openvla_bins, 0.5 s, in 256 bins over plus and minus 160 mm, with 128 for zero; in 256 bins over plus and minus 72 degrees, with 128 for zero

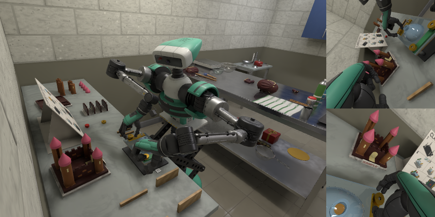R -165 139 965, -8 89 46, -95 8 -31, 35, tips 14 22 124, 24 72 125, 6 73 125, -10 40 61, -22 39 55. L -78 198 646, -46 84 28, 61 53 -59, 16, tips 17 -26 107, 17 -69 108, 6 -44 74, -10 -40 66, -21 -39 60. Base. Camera 658, 7 -89 -45

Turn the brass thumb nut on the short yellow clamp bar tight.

128 128 129 135 40 82 95 128 128 128 128 128 128 128 128 128 128 127 129 128 128 130 128 128 128 128 128 128 41 128 128 128 128 128 128 128 128 128 128 128 128 128 128 128 128 128 128
